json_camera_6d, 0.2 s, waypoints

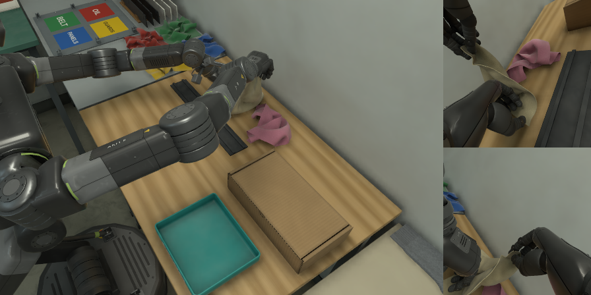R 110 -233 1099, 20 31 93, 42 -89 21, 0, tips 17 49 121, 27 55 126, 4 52 124, -13 48 122, -28 50 110. L 22 -159 1211, 4 66 75, -100 -3 8, 18, tips 15 -30 124, 21 -64 125, 4 -63 125, -12 -64 121, -27 -66 109. Base. Camera 841, 0 -65 -76
{"right": {"position": [0.110, -0.233, 1.099], "rotation": [-0.888, -0.346, 0.302, 0.416, -0.886, 0.206], "gripper": 0.000, "thumb": [0.017, 0.049, 0.121], "index": [0.027, 0.055, 0.126], "middle": [0.004, 0.052, 0.124], "ring": [-0.013, 0.048, 0.122], "little": [-0.028, 0.050, 0.110]}, "left": {"position": [0.022, -0.159, 1.211], "rotation": [-0.071, 0.753, -0.654, -0.997, -0.026, 0.078], "gripper": 0.018, "thumb": [0.015, -0.030, 0.124], "index": [0.021, -0.064, 0.125], "middle": [0.004, -0.063, 0.125], "ring": [-0.012, -0.064, 0.121], "little": [-0.027, -0.066, 0.109]}, "base": [0.000, 0.000, 0.000]}

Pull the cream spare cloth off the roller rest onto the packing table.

{"right": {"position": [0.110, -0.233, 1.099], "rotation": [-0.888, -0.346, 0.303, 0.416, -0.886, 0.206], "gripper": 0.000, "thumb": [0.019, 0.070, 0.109], "index": [0.020, 0.038, 0.118], "middle": [0.004, 0.045, 0.121], "ring": [-0.013, 0.048, 0.122], "little": [-0.028, 0.050, 0.110]}, "left": {"position": [0.024, -0.159, 1.210], "rotation": [0.017, 0.757, -0.653, -0.999, 0.040, 0.020], "gripper": 0.027, "thumb": [0.015, -0.026, 0.124], "index": [0.021, -0.068, 0.125], "middle": [0.004, -0.068, 0.125], "ring": [-0.012, -0.069, 0.121], "little": [-0.027, -0.071, 0.109]}, "base": [0.000, 0.000, 0.000]}
